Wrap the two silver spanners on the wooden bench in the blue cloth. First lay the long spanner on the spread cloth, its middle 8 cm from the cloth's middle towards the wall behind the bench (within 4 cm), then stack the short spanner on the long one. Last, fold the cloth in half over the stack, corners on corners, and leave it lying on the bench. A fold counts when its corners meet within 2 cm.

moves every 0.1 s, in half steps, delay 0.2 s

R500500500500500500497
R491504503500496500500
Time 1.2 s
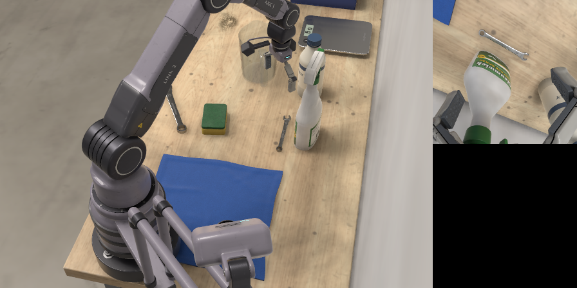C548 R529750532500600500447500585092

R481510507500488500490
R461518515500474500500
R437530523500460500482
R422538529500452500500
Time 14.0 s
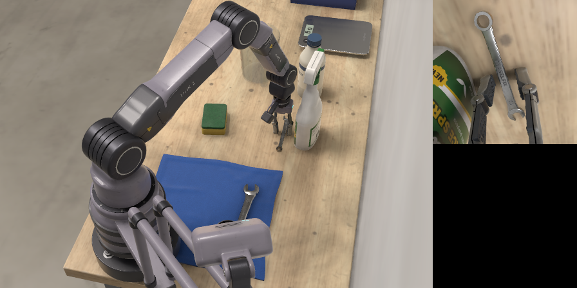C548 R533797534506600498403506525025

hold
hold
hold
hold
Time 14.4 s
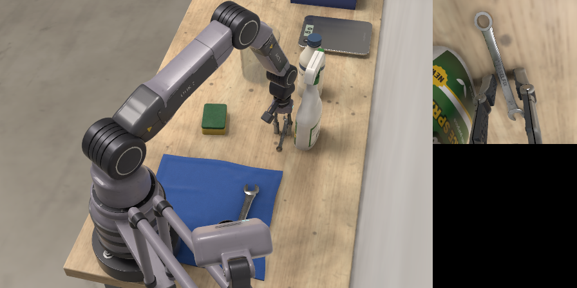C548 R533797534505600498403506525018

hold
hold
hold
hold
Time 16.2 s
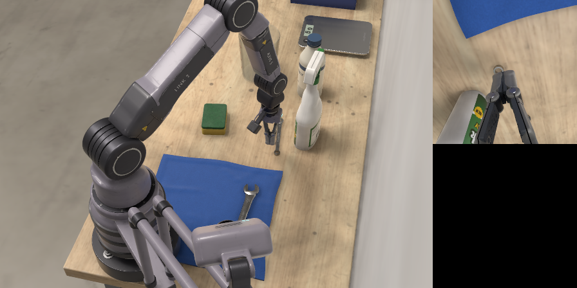C548 R523783512502600500403502526000

R514514535500492502500
R520520548500488502519
R519524552500488500500
R518522550500490500509
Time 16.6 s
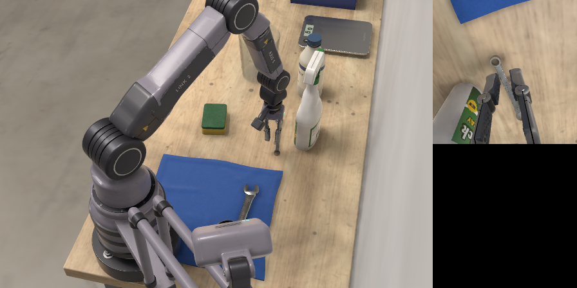C548 R525786518502600500402502521016

R516516537500492502500
R512510524500494502500
R504506513
hold
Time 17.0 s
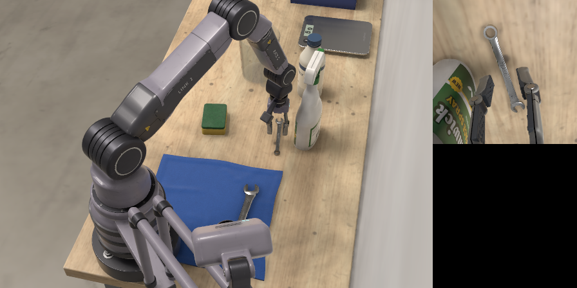C548 R529790527501600499401501514028

R500500500
hold
R502502500
R502510502502498500500
R501518504502496500500
R503524507
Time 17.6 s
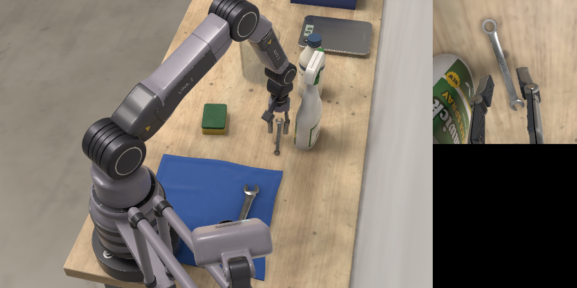C548 R530791529501600499401501514028

R503526505500498500500
R500522502
R500514502
R500508500
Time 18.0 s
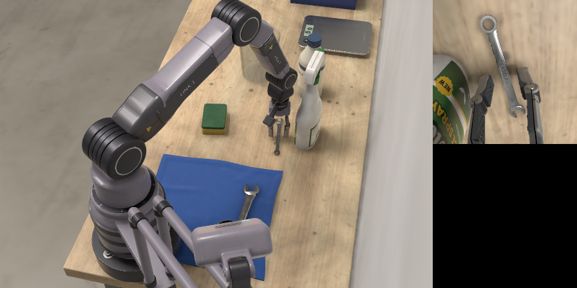C548 R530796530500600500401500511028

hold
hold
R500500500500500502471
hold
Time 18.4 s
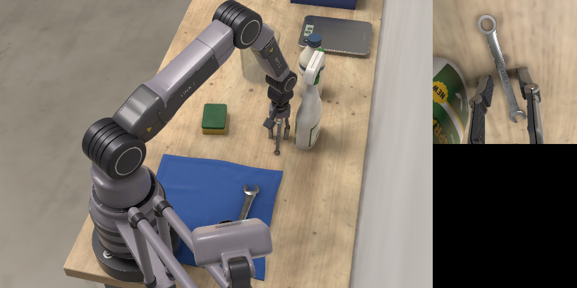C548 R530797530500600500401500511028

R500500500
hold
hold
hold
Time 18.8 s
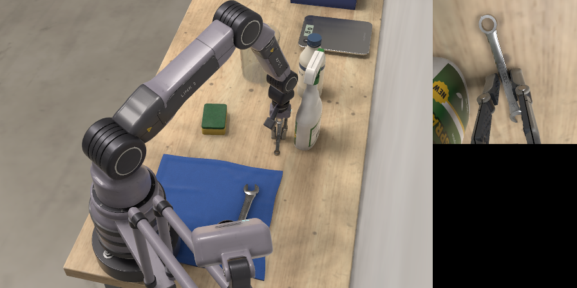C548 R530797530499600500401499511010

hold
hold
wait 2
R498492498
R495482495
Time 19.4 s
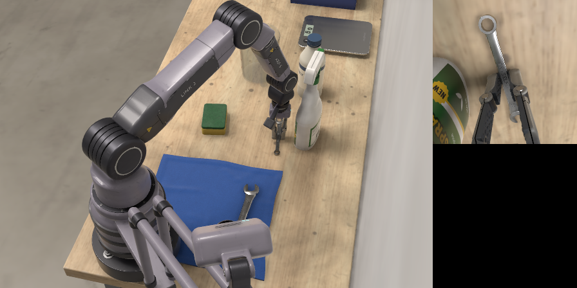C548 R530797530500600500401500511010

R490466488
R485456479
R481458460500504500500
R476466441500506500500
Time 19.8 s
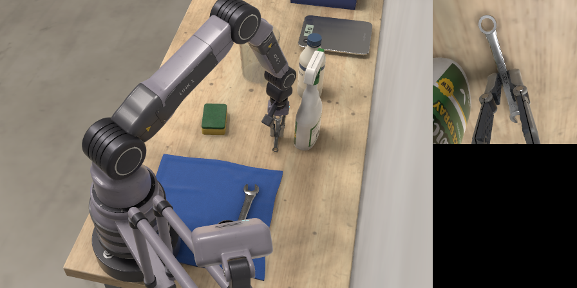C548 R529793528500600500401500511010

R473472424500506500500
R469480411498508500500
R468486405498510500500
R466488405500508500500
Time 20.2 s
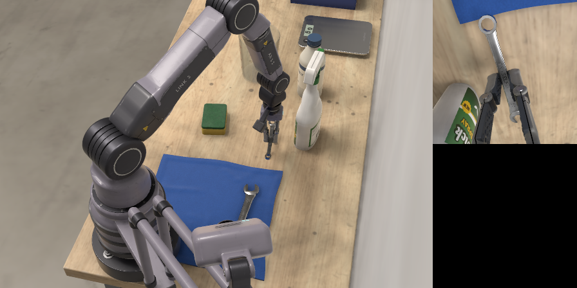C548 R523785513500600500401500515010

R464494404500508500500
R464502406500508500500
R464506406498508500500
R464508406498506502500
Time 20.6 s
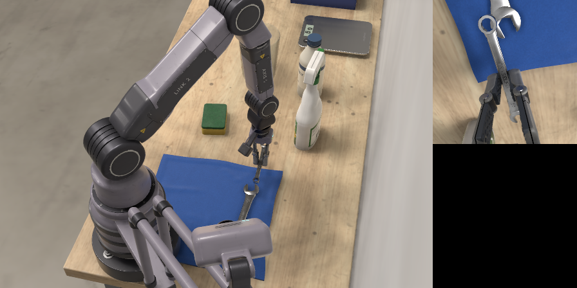C548 R515783492500600500402500522010

R465512413500506502500
R467516419500506500500
R475522437
R481528456498502500500
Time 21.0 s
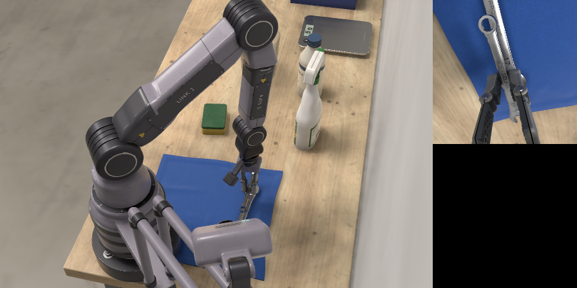C548 R507785472500600500404500527010

R488530474
R495528485
R497522493
R498516498
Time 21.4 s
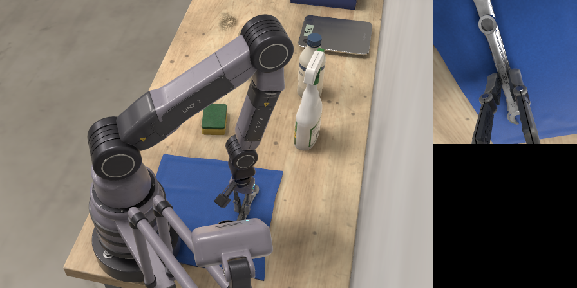C548 R504792463500600500404500529010

R500510500
hold
R500502500
hold
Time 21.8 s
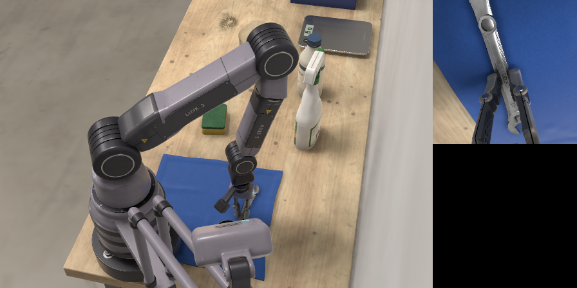C548 R504795463500600500404500528010

hold
R500502500502500500526
hold
R500500500
hold
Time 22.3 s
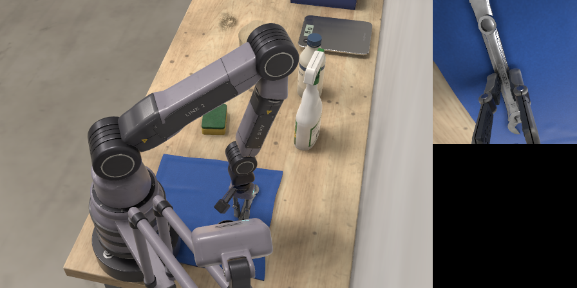C548 R504795463500600500404500529012

hold
hold
hold
hold
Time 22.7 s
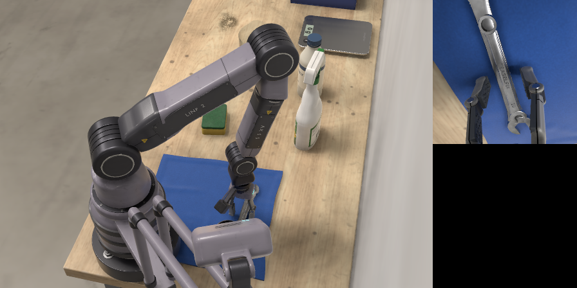C548 R504795463500600500404500529036

R498492502
R495482507
R489470514498502502500
R486462522497504504500
R478468531496508510500
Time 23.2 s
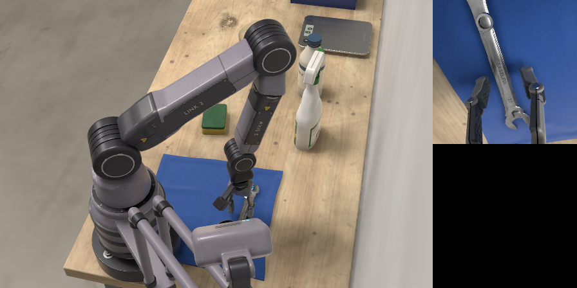C548 R503792464500600500404500529036

R471478540491514515500
R467488547487518518500
R464496553484520522500
R464498555478522521500
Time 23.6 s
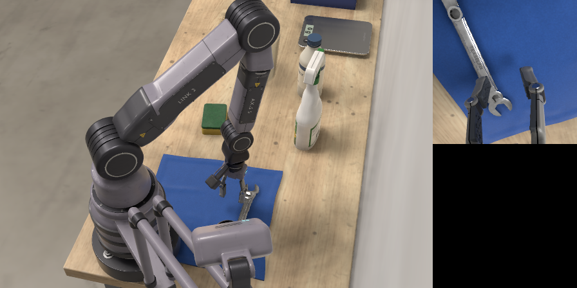C548 R497786471491600495407494537036

R464496553475522516500
R462498552474520512500
R460500556474520510500
R455502561477524506500
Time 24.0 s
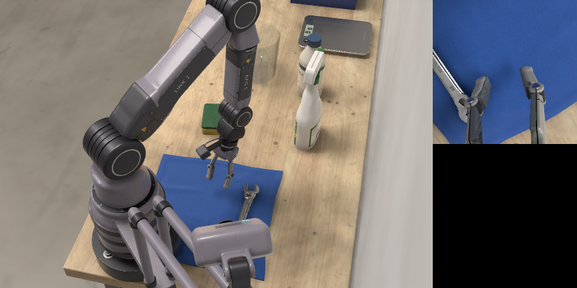C548 R489785483476595481416489553036

R446504566483526503500
R439506570489528504500
R437508572491528505500
R437510570491528506500
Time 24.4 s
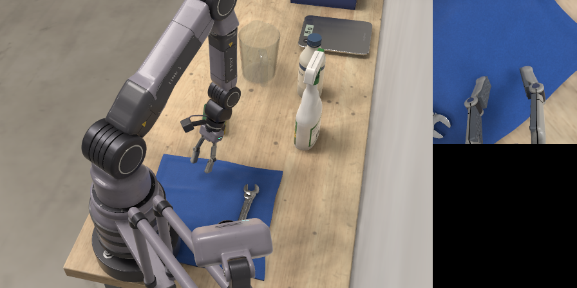C548 R479785495469591471425495566036

R442508565491526506500
R457506549493520505500
R474504532495512503500
R489502516497506504500
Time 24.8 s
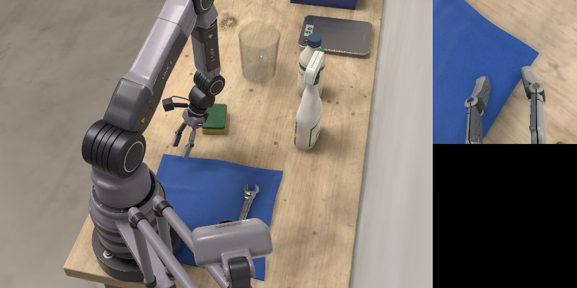C548 R464787512459586471442499581036

hold
R500500500500500500500
hold
hold
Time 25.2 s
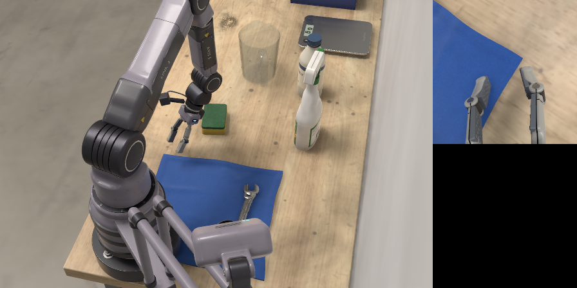C548 R462788515456585471445500584036

R495510495
R490520490
R484528487
R482534487
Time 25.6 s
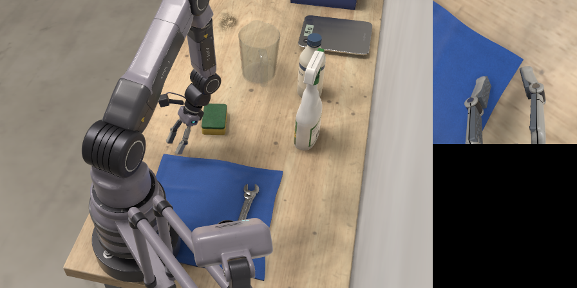C548 R461788515456585471445500583036

R486530489
R489520494
R492514497
R494508497
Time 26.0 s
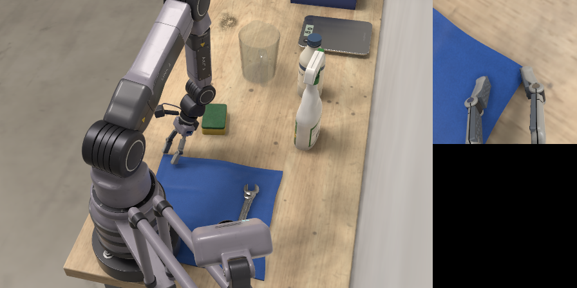C548 R458796512456585471445500583036

R498504498
hold
hold
R500504500500500500490
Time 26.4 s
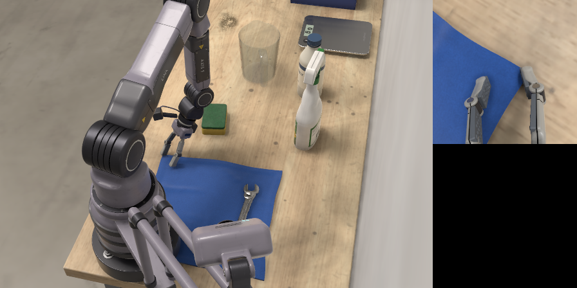C548 R457797512456585471445500583036

R501504496
R503504492500502500490
R505502493
R506502491
R504504490500500500490
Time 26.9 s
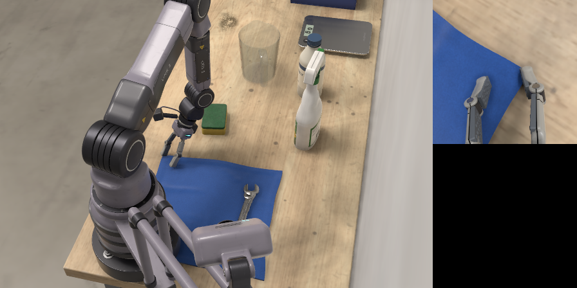C548 R457797511456585472445500584036

R503504492500500500490
R506504491500500500490
R505504493500500500490
R503504496498500498491
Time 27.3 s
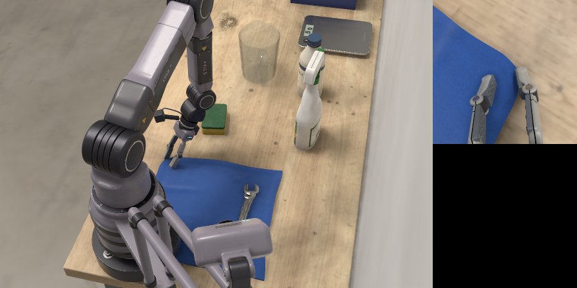C548 R458797510456585472445499584023

R500504498498500498493
R500504498500500500495
hold
hold
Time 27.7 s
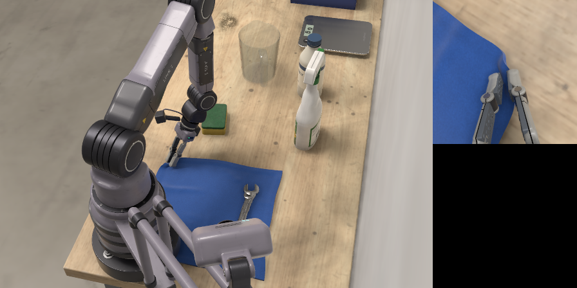C548 R459797509456585471445500584005

R504488499506488503500
R511470498513476506500
R515462497515474509500
R515462497511476508500
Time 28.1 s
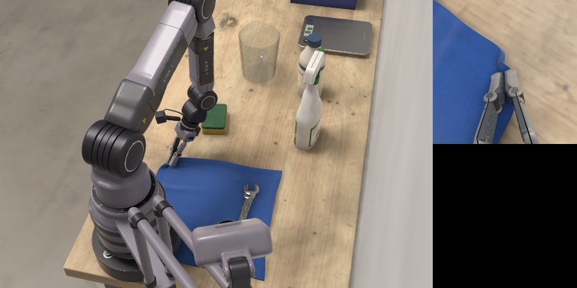C548 R459796508456585471442498582001

R508476499507486505500
hold
hold
R499502504498504500508
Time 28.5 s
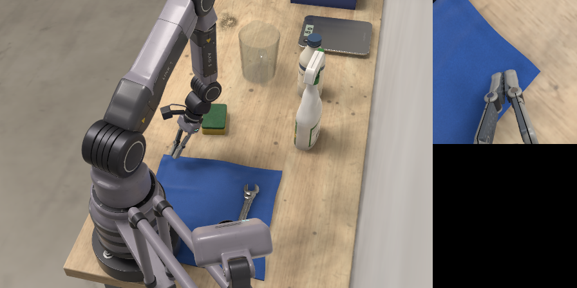C548 R462789508457585471431489571001

R496504510496508497521
R494508513493514495500
R493510517489518492529
R491512519489518494500
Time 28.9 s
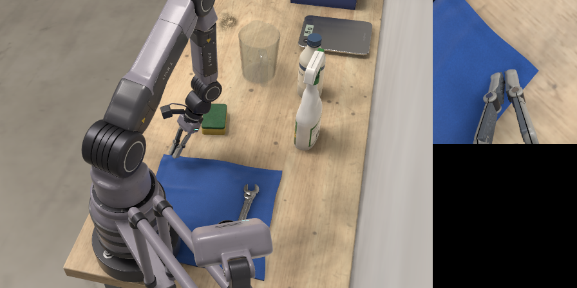C548 R461789509456585472432489573005

R489514514491516494515
R487520506495510495500
R486526498
R489522494500502500500
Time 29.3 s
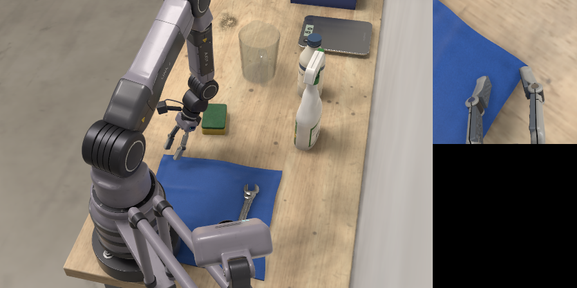C548 R459791512457585471442498582036

R493516495
R494510497
R496508497
hold
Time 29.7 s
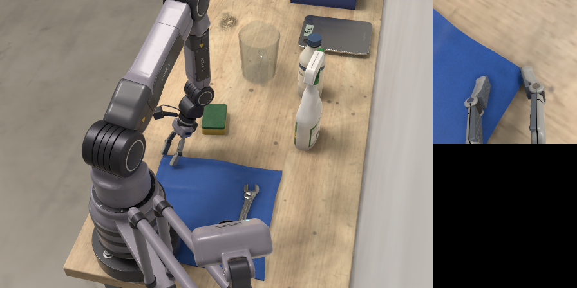C548 R457796511457585471444500583036

hold
R498502498500500500490
R501502496
R503502492500500500490
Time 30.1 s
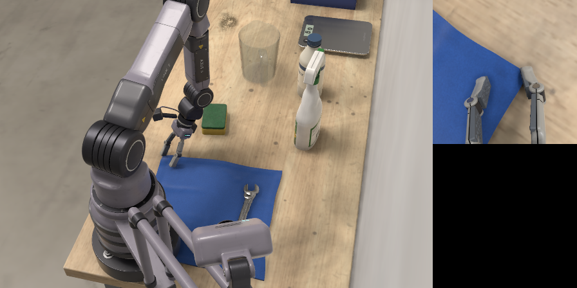C548 R457797511457585471444499583036

R506504491500500500490
R506504491500500500490
R506504491500500500490
R506504491500500500492
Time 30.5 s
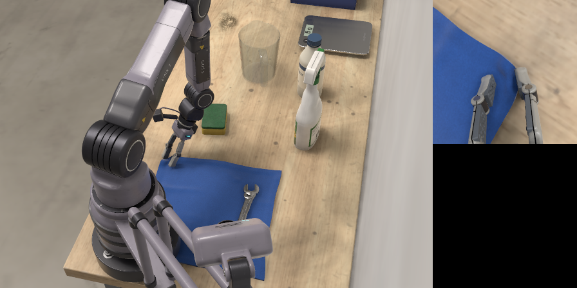C548 R457797510457585471444500583022

hold
hold
hold
R500504498500500500495
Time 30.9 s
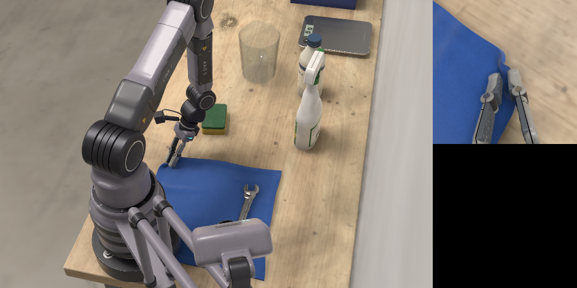C548 R458797509457585471444500583007

hold
hold
hold
hold
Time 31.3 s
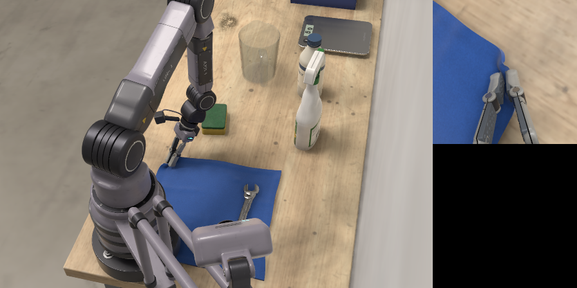C548 R458797508457585471444500583002

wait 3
R502496500504494503500
R506486499506488503500
R511474496509482506500
R513464496513476508500
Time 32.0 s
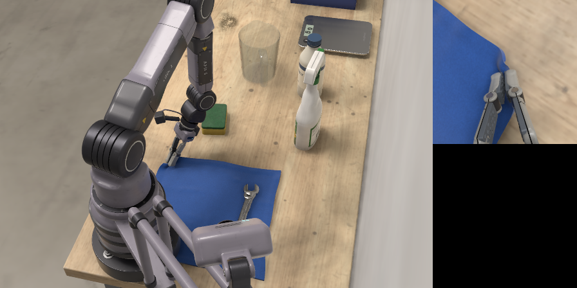C548 R459796508456585471443499582001

R511468498511480508500
R508478499507486505500
R504490499
R500498498500498500500
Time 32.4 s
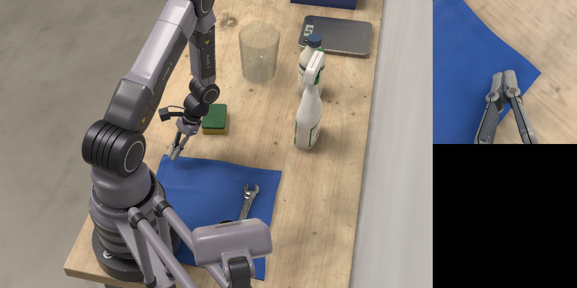C548 R461790508457585471432490573000

R500500500
hold
R500500500500500500508
R500502500498502500500
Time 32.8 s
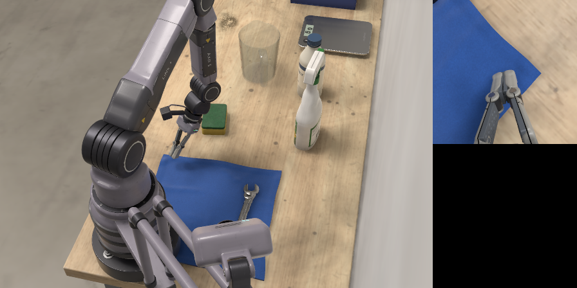C548 R462788507457585471429488570000

R499502504498506498521
R497504508496510497500
R496506510492512497526
R498508512493514495500
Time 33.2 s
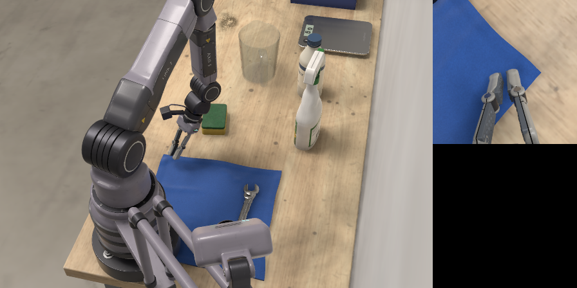C548 R462789508457585471431489571009

R498508512493516495520
R496510510493516495500
R495514507493514495508
R491518503494508497500
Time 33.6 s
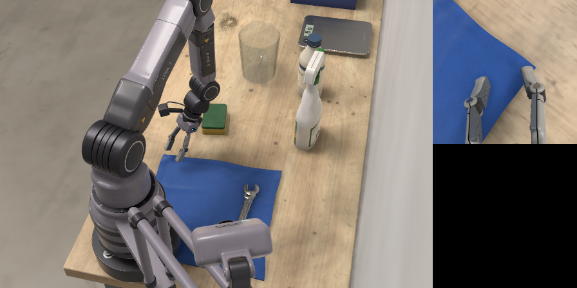C548 R461790510457585471437494578037

R489524496498504500500
R489522494
R491516494
R492512497
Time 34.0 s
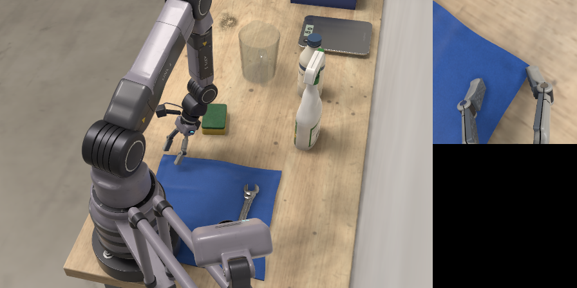C548 R459794511457585471444500583048

R494508497
R498504498
hold
hold
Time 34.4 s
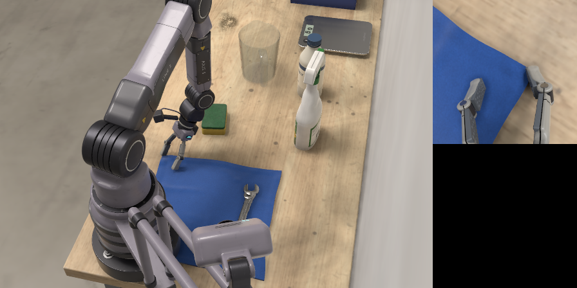C548 R457797510456585471444500583048

R500502498500500500490
R503502494
R503504492500500500490
R504504490500500500490
R506504491500500500490
